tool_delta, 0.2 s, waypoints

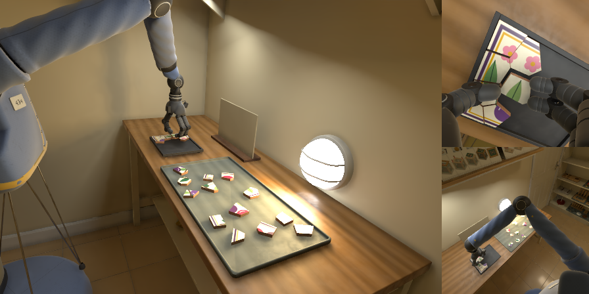R -194 475 1315, 0 100 0, 78 0 -63, 38, tips 0 -32 159, 15 29 160, -15 29 160. Base. Camera 519, 3 37 93, 100 -7 0

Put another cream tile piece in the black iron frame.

R499501504500500500485t500505498i500495498m500497498 B500500500
